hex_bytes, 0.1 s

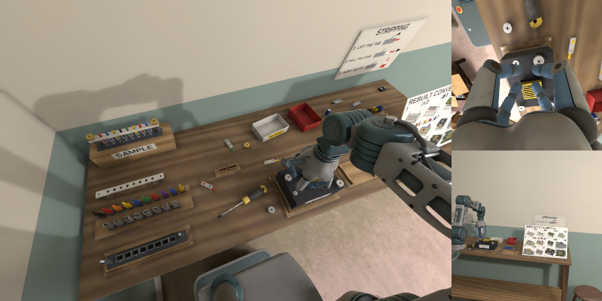R 251 552 236, 0 100 -1, 60 0 80, 36, tips 0 -27 157, 28 0 158, 0 27 157, -28 0 157. Base. Head 70 58. Camera 696, 0 85 53, 100 0 0

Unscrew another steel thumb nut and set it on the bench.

80A8B17FF7EE808A6CC6D800800800800800800800800800800800800800800800800800
